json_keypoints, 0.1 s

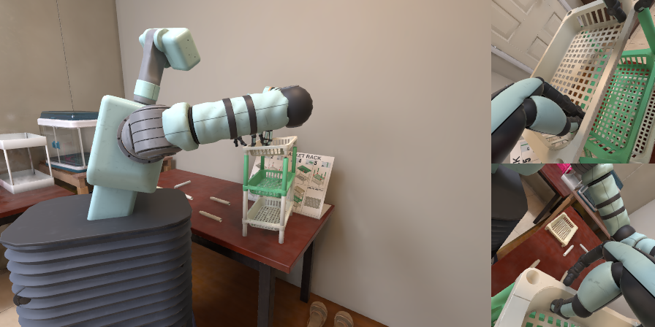R 445 41 958, 0 4 -100, -53 85 3, 39, tips 12 10 104, 17 38 96, 7 87 105. L 572 133 942, 1 0 -100, -36 93 0, 0, tips 12 -36 105, 20 -42 105, 5 -42 105. Base. Camera 98 -782 1109, 38 89 -24, 92 -39 2
{"right": {"points": [444.5, 36.8, 1078.3, 460.8, 15.9, 957.6, 429.3, 66.3, 959.2], "thumb": [12.2, 10.5, 104.4], "index": [17.0, 38.0, 95.7], "middle": [6.7, 87.1, 105.0]}, "left": {"points": [570.9, 132.8, 1062.3, 567.9, 141.9, 942.2, 575.1, 123.2, 942.3], "thumb": [12.5, -35.8, 104.6], "index": [19.8, -41.7, 105.5], "middle": [5.4, -41.7, 104.9]}, "base": [0.0, 0.0, 0.000]}

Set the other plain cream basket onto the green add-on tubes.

{"right": {"points": [445.9, 40.9, 1067.3, 460.7, 21.2, 946.8, 432.1, 67.0, 947.9], "thumb": [12.3, 11.2, 104.8], "index": [18.0, 46.0, 99.7], "middle": [5.6, 69.8, 105.6]}, "left": {"points": [571.3, 136.9, 1046.2, 568.1, 146.2, 926.1, 575.6, 127.0, 926.2], "thumb": [12.9, -38.5, 103.6], "index": [19.3, -40.1, 105.2], "middle": [4.9, -39.7, 104.5]}, "base": [0.0, -0.1, 0.000]}
